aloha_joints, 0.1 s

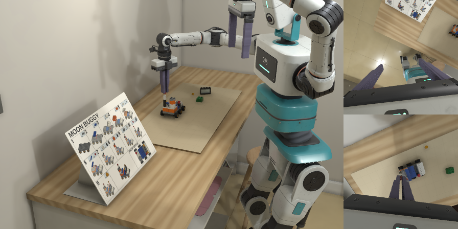R joints 82 65 -77 87 -94 95 -96, 482 -429 156, 0 0 -100, -89 -45 0, 8. L joints 162 29 -118 85 148 -110 50, 330 174 530, 0 0 -100, 0 -100 0, 128. Torso joints 383. Base. Camera 818 1492 923, -17 -89 -42, -98 19 0
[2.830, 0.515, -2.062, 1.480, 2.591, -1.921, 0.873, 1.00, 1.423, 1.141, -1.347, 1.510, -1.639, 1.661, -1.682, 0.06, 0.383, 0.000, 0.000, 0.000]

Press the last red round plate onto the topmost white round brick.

[2.830, 0.515, -2.062, 1.480, 2.591, -1.921, 0.874, 1.00, 1.423, 1.144, -1.346, 1.512, -1.638, 1.659, -1.683, 0.04, 0.383, 0.000, 0.000, 0.000]
